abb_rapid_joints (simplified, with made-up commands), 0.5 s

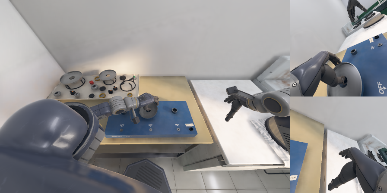R joints 46 67 -61 108 45 -97 41, 514 -198 209, 0 0 -100, 100 0 0, 96, tips 15 -12 123, 21 106 124, 4 106 125, -13 107 122, -28 104 102. L joints 96 57 -115 127 38 -29 13, 424 153 111, 38 -24 -89, -76 46 -45, 39, tips 15 -19 125, 24 -73 126, 6 -73 125, -10 -42 57, -22 -41 52. Torso joints 634. Base. Head 28 50. Camera 101 36 611, 57 30 -77, 47 -88 0
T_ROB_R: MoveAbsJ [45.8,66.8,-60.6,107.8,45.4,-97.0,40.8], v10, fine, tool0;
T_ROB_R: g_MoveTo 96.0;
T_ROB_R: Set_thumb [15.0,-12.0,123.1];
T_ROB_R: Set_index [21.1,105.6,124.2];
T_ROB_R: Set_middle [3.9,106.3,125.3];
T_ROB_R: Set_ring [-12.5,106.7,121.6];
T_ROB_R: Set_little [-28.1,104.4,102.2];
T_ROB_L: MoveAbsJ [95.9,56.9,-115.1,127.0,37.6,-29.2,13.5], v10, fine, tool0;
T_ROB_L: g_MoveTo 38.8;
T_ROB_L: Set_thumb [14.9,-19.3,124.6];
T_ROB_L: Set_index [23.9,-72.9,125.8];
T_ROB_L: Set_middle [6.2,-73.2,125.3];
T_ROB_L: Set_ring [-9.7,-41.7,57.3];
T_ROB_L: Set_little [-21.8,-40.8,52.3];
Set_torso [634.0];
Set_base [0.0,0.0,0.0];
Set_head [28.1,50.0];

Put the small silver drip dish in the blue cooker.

T_ROB_L: MoveAbsJ [96.1,56.2,-116.8,125.6,36.8,-28.4,13.0], v30, fine, tool0;
T_ROB_L: g_MoveTo 35.7;
T_ROB_L: Set_thumb [14.9,-19.9,124.6];
T_ROB_L: Set_middle [6.2,-73.3,125.3];
T_ROB_L: Set_ring [-9.8,-41.5,57.9];
T_ROB_L: Set_little [-21.4,-40.8,52.9];
Set_base [0.1,-0.1,0.0];
Set_head [27.9,50.0];
